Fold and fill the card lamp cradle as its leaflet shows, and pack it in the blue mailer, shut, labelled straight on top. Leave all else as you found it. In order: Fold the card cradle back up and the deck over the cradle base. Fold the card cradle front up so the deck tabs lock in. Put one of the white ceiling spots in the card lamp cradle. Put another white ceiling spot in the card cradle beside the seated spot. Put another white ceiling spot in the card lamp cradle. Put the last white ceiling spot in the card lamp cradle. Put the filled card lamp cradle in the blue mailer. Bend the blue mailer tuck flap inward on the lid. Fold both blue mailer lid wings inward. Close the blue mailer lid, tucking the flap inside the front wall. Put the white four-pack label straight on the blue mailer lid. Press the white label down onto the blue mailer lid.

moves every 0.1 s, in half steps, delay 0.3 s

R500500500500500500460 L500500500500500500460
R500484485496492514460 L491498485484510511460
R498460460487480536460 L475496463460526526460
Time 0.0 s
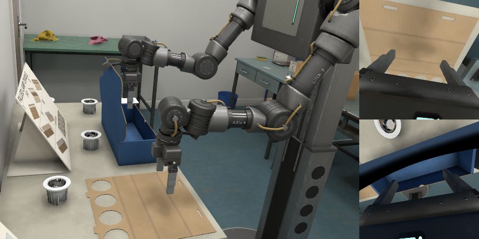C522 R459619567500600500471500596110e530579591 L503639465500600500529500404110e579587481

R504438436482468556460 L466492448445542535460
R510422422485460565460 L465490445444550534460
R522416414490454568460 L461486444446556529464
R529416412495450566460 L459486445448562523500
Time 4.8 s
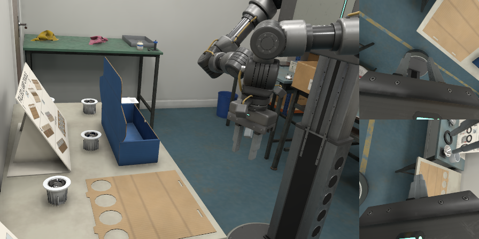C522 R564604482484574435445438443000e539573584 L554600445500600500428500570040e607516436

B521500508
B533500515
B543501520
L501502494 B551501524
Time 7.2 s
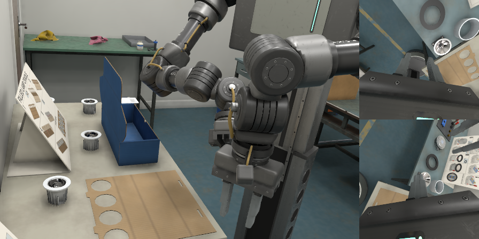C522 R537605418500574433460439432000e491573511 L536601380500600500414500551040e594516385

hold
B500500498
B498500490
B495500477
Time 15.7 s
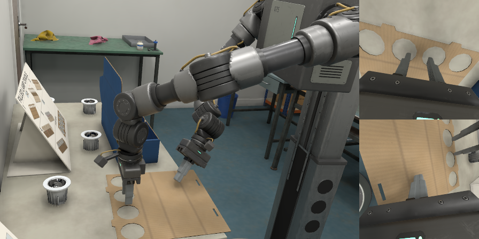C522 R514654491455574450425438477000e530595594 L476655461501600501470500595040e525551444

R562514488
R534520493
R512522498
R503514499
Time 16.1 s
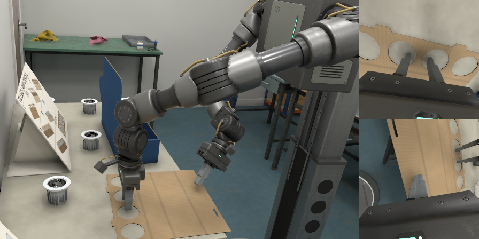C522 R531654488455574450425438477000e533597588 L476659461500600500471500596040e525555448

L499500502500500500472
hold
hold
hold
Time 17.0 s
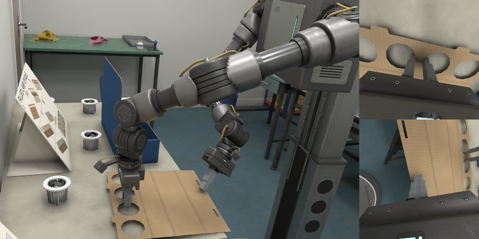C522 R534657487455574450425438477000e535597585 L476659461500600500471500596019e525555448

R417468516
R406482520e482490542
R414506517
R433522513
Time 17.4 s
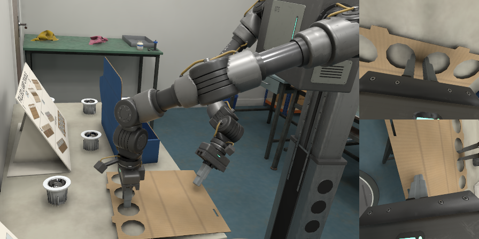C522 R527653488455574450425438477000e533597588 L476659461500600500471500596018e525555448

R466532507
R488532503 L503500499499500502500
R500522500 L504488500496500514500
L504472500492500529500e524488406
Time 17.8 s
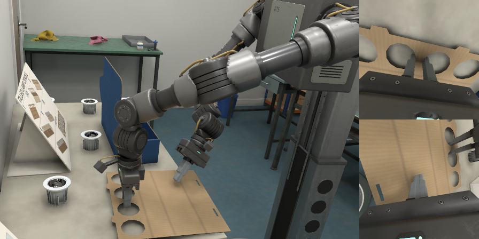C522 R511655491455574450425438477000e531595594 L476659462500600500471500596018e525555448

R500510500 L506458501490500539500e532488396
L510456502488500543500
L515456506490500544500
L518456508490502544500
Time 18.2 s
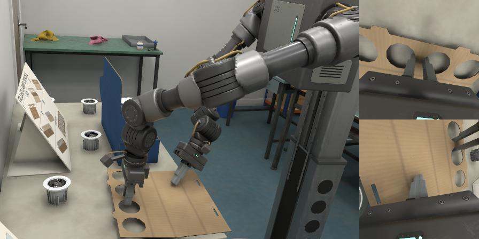C522 R511657492455574450425438477000e531596594 L476656461486599495471501596018e527553439

L526456511489502545500
L533458514488502543500
L543460517488502543500
L552460521489502541522
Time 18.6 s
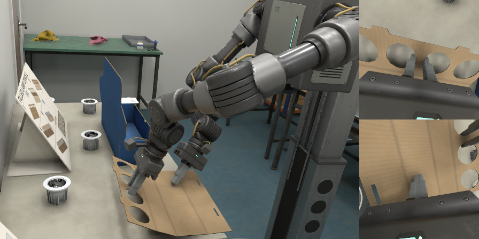C522 R511657492455574450425438477000e531596594 L479647462456589486470500595018e533552424

L547470518491502531500
L528486512
hold
L500502500501500498507
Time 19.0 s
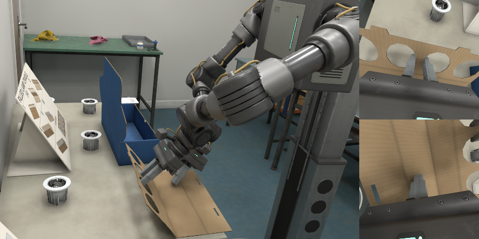C522 R511657492454574450425438477000e531596594 L487638464431569478470500595019e537554420

L504490502502500494500
L511466505506500487500e530534480
L497464497509500469500e515516485
L468484484515500445500
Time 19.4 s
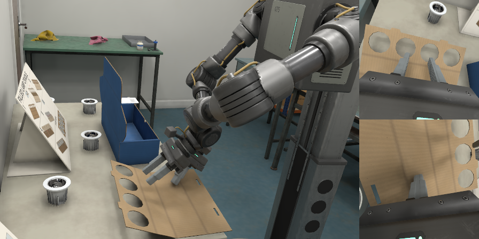C522 R511657492454573450425438477000e531596594 L489637465429567478471500596045e537555420

L447502477523484436500
L445510481534456443500
L458512486535430454500e454466550
L468512488531416468500e456462551
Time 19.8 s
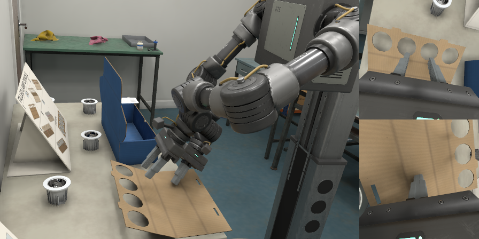C522 R511657492454573450425438477000e531596594 L486632464449584484470500595045e540556417

L472510490527410477500e465470546
L475512491526410481500e473482543
L475512493525408483500e477494542
L476510496523410482500
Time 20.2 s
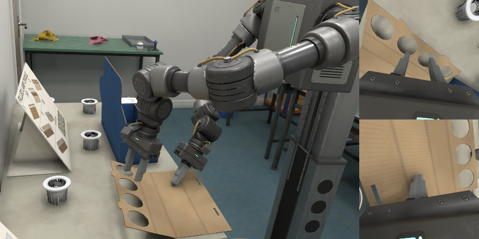C522 R511657492454573450425438477000e531596594 L478635461482598490428494569045e531549426

L476510496523410482500
L474510495523408482500
L480510496519428486500
L488506497509462493500
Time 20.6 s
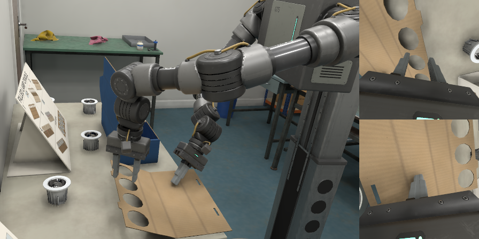C522 R511657492454573450425438477000e531596594 L474637460498600501401498511045e527547435

hold
hold
hold
hold
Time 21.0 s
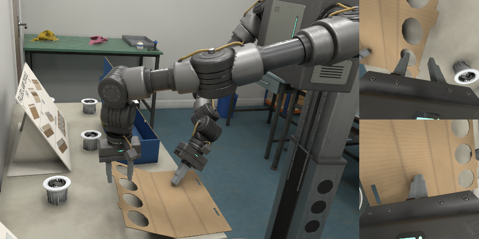C522 R511657492454573450425438477000e531596594 L471638460503599512405507471045e524549444

hold
L496502500
hold
L496502500
hold
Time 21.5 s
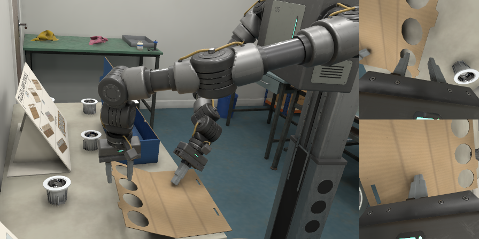C522 R511657492454573450425438477000e531596594 L470638460503599512405507471045e524549444

hold
hold
L504514502502500496500
L507526503503500493500e490506559
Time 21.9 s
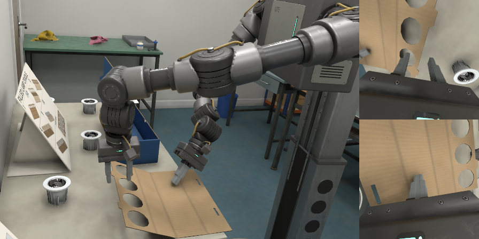C522 R511657492454573450425438477000e531596594 L470638460503599512405506471045e523548445

L509534504502498490500e489508576
L504532502501498492500e493510567
L503534499501500492500
L506536501504500491500
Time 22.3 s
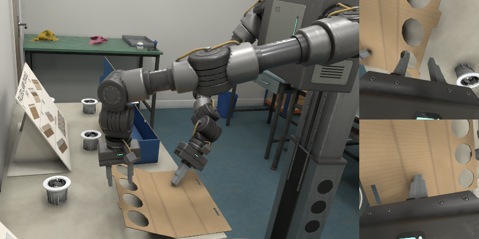C522 R511657492454573450425438477000e531596594 L471641460506599514405510471045e522549450

L515530500504500491500e504514500
L523508501504498495500e500488454
L524486504506498501500e501470413
L520470504507500505500
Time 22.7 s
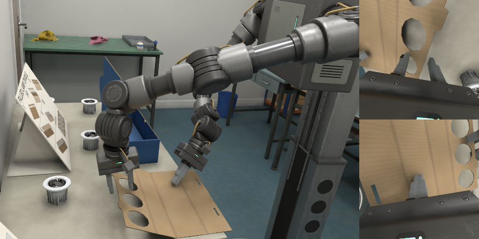C522 R511657492454573450425438477000e531596594 L473648461512598515406516471045e522552461

L524466506508502506488
L529458508512500512500
L536448511515498515476e558492362
L545446513518496519500e571498367
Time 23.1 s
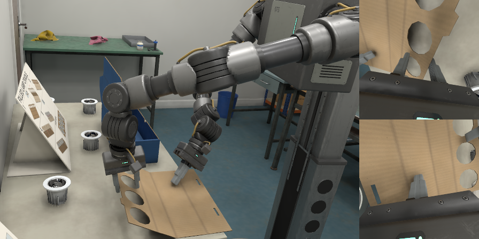C522 R511657492454573450425438477000e531596594 L477645462511598519406516470046e523548447

L551448513521498518492e574504386
L556458516523498517500e576506400
L562470518524500515500
L566484520527498508500
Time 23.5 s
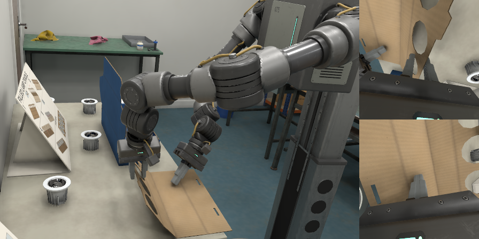C522 R511657492454573450425438477000e531596594 L484635464499596529405508470017e533546421

L562494518529500499500
L539500510520500498500
L515500506510500498500
hold
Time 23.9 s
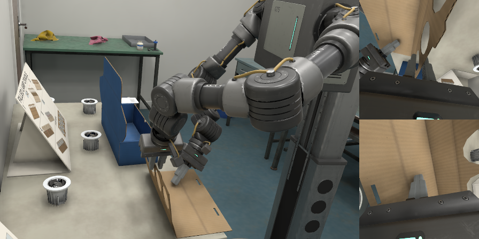C522 R511657492454573450425438477000e531596594 L497629468490589544405504470015e548548403

L499502502501500498485
hold
hold
hold
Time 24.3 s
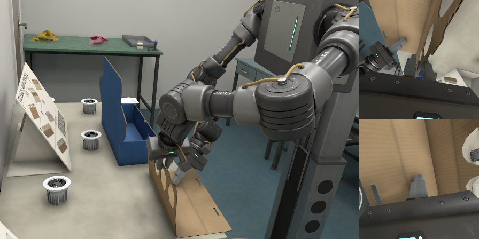C522 R511657492454573450425438477000e531596594 L500628469491586550405507470015e553550400

hold
hold
L508506501495500517500
L514508504489500536500
R500510500500500504500 L519510506486500548500
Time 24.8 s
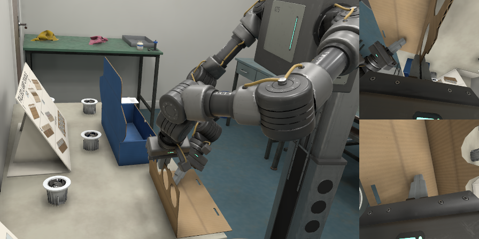C522 R511657492454573450425438477000e531596594 L500628469491586550405507470002e553550400

R500510500499500506500 L517514505486500548500
R500510500499500508500 L515516506486500548500
R500510500499500508500 L513520506486500548500
R498510499499500508500 L515522506487500549500
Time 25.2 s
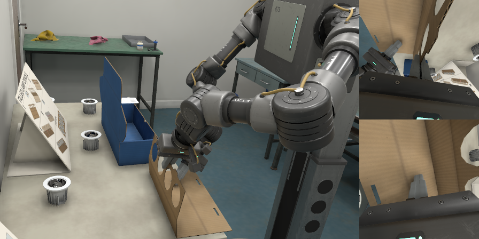C522 R511657492453572449426436478000e531596593 L503629470469585543406481470002e561552395

R498510499499500508500 L514524508487500549500e576564500
R500510500499500508500 L514524508486500546500
R500510500499500508500 L512526507486500546500
L513528506486498546500
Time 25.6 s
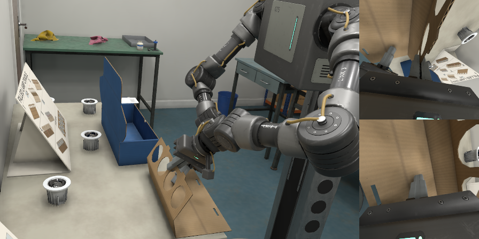C522 R511657492448568448431431479000e530595593 L506631471441573534419447474002e575562391

L513528506486498548500
L513528506485498546500
R504506502 L511528505485498544500
R527488518501498498500 L511524505487498540500
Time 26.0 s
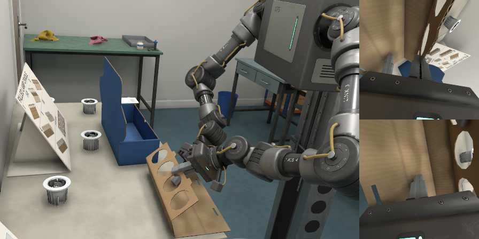C522 R511657492445565447434427480000e530595591 L509635472419552528442421482002e590576396

R552466536 L515520506487498534500
R563444545502500496500e479484528 L517516505489498530500
R560432542505500493500 L521516507491498531500
R548426530510502487500 L521516507491500531500
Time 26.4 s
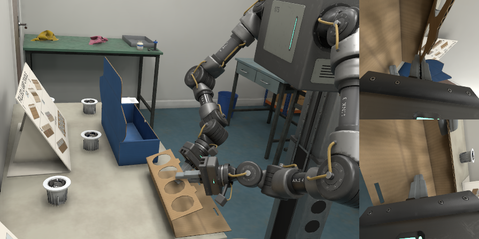C522 R514656494445565447434428479000e530595592 L512639473407528524469405490002e599590406

R532418522510502482540 L519516506492500529500
R498418534494496489540 L512512503494498519500
R466428557476490496540
R444440567466486498540
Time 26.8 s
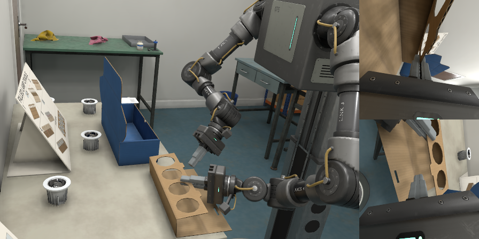C522 R524642501449570450430433477000e526592597 L516642474403509522491401497002e603597415

R435452563466484494535e477432638 L499500502
R434466546474486489500e455414594
R437482525487488484500e445414550
R441494505502492481500
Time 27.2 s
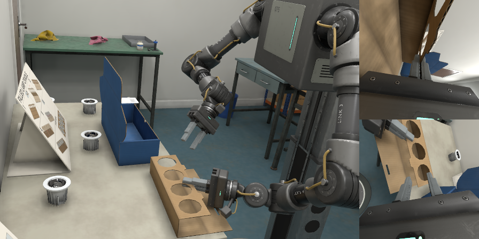C522 R518628512456563437428433482045e526588618 L517643474402503521496400499002e605600419

R449504493513496480500
R457510483521498476500
R464512478527502477500
R468516473535504476500
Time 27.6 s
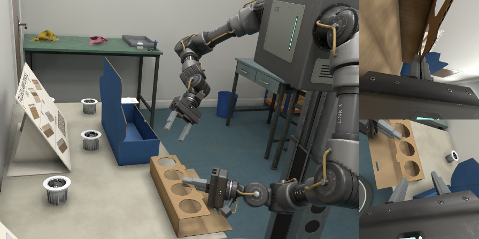C522 R505625516467563430423439482058e516572630 L517643474402503521496400499002e605600419

R474520469539506476500
R479524467542506474500
R485528465546508474500
R489530465547508472500
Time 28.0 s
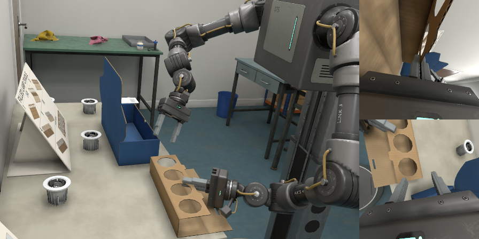C522 R498627511478580444414457473058e504561615 L517643474402503521496400499002e605600419

R493528466546508474500
R498528471543508477500
R500524474534506482500
R502514486520504489500
